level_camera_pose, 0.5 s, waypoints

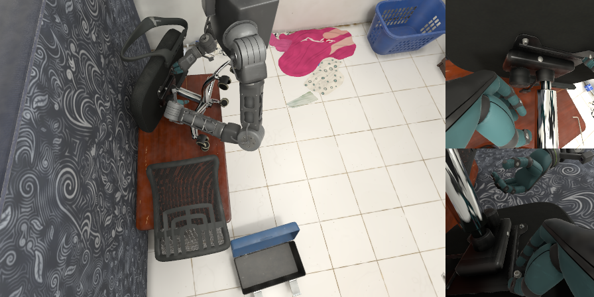R -242 1151 859, -78 62 11, -32 -25 -91, 10, tips 15 29 124, 15 65 126, 6 43 74, -10 40 66. L -189 1173 676, 53 62 58, 82 -55 -17, 22, tips 15 -29 124, 21 -66 126, 4 -66 125, -12 -66 122. Base. Camera 1839, 1 94 34, 100 -1 0
R439788465422562511468475409010t500500500i500500500m500500500r500500500 L453793419553562558582445483022t500500500i500500500m500500500r500500500 B500500500

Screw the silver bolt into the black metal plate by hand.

R438788464444549566467560427010 L452793419553562558582445483022m500500499
